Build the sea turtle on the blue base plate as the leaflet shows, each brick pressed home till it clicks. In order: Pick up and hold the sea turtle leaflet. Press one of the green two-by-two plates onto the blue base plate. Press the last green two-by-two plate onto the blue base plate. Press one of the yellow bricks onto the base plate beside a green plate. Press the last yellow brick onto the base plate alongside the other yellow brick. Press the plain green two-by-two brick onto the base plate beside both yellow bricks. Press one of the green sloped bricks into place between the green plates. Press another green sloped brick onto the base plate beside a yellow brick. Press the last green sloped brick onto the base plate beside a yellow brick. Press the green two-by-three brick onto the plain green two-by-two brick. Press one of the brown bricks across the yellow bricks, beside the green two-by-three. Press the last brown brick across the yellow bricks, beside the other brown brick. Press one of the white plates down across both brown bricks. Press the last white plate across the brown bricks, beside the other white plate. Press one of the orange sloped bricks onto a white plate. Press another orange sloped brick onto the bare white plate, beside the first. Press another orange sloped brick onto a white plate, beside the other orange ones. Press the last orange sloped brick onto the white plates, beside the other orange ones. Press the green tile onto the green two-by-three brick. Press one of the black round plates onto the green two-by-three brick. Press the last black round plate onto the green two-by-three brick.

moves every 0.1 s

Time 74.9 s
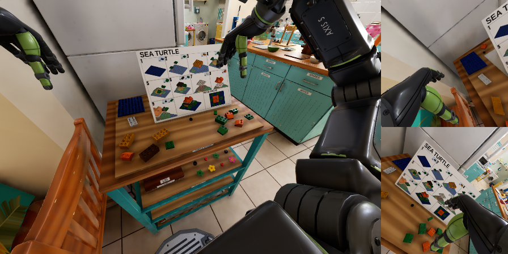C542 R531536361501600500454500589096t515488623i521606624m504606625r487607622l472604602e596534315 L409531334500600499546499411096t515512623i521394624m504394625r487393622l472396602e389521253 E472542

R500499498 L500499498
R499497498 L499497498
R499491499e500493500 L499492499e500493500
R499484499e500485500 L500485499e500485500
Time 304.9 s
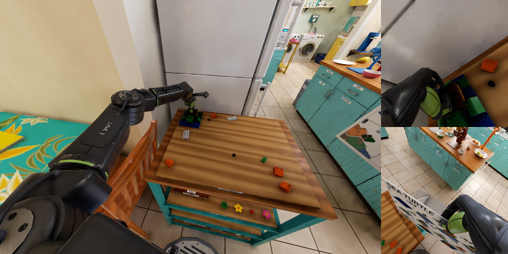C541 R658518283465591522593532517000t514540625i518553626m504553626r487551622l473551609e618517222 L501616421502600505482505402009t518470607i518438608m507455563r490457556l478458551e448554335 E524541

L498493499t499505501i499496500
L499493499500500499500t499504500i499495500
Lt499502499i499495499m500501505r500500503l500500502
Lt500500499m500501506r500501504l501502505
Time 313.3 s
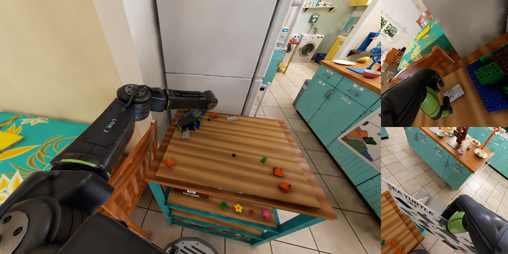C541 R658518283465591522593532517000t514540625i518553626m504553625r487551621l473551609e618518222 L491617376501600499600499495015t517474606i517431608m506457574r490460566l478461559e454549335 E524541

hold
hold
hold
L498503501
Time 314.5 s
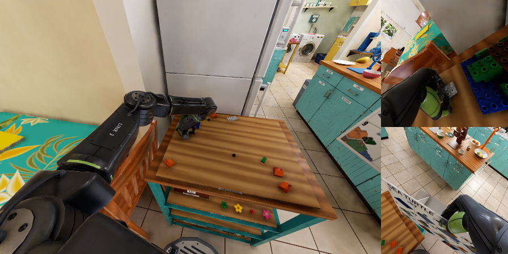C541 R658518283465591522593532517000t514540625i518553626m504553625r487551621l473551609e618518222 L491626377500600500600500494015t517474606i517431608m506457574r490460566l478461559e457555334 E524541

hold
hold
L498500499t500495500i500505500
hold
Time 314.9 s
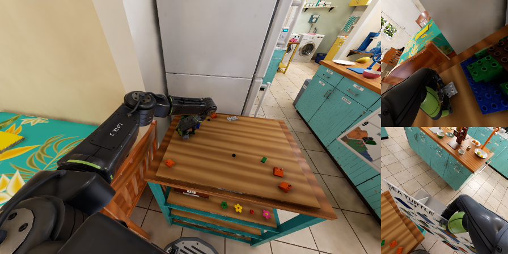C541 R658518283465591522593532517000t514540625i518553626m504553625r487551621l473551609e618518222 L491626377500600500600500494013t517473606i517432608m506457574r490460566l478461559e457555335 E524541

L499501499i501505500
Li501506500
L499500500t500503499i500502499
L499501500t500500499i500504498m500500499r500500498l501500499
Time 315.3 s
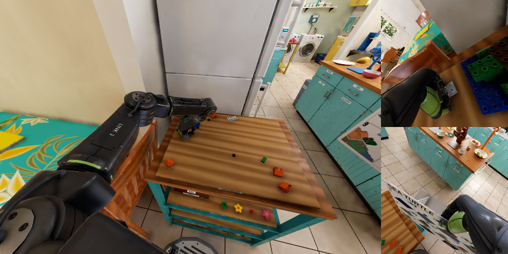C541 R658518283465591522593532517000t514540625i518553626m504553625r487551621l473551609e618518222 L491626378500600500600500495009t517471607i518437609m506457574r490460566l478461559e457555335 E524541

Lt501497498i501504497m500500497r500500497l501500497
Lm500500497r500500497
Lt500496498i501506498m500500497r500500497l501500497
Lm500500497r500500497
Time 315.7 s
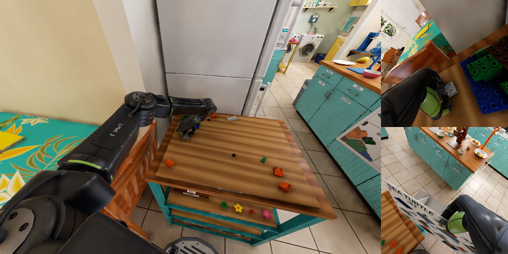C541 R658518283465591522593532517000t514540625i518553626m504553625r487551621l473551609e618518223 L491627378500600500600500494009t518471606i518437608m506457571r490460563l479461556e457555335 E524541

Li501506498m500500497r500500497l500500498
Lm500500497r500500497l500500498
L498498499
L498491499m500500497r500499497l500499498
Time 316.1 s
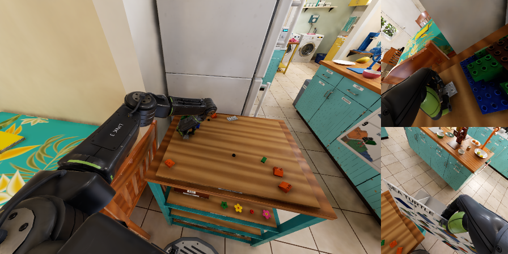C541 R658518283465591522593532517000t514540625i518553626m504553625r487551621l473551609e618518222 L491626377500600500600500494008t517470606i518438608m506457567r490460559l479460554e457555335 E524541

L499481499
L499469499t500498499i500504499m500499498e499483500
L499462499t500499499i500503499m500499500r499498500e499477499
L498460499m500500502r499499501l500500501e501472498
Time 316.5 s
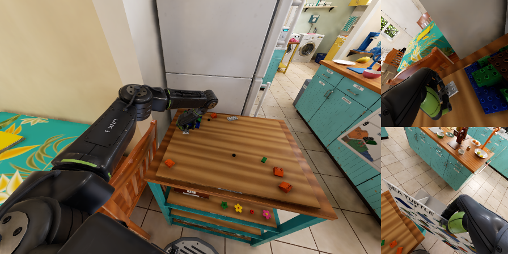C541 R658518283465591522593532517000t514540625i518553626m504553625r487551621l473551609e618518222 L491615377500600500600500495008t517470606i518438608m506456565r490459557l479459552e456548334 E524541

L498463499r500500502l500500502e501472496
L499469499t500499500m500500502e503478496
L499477500e504483496
L498487500e504490498
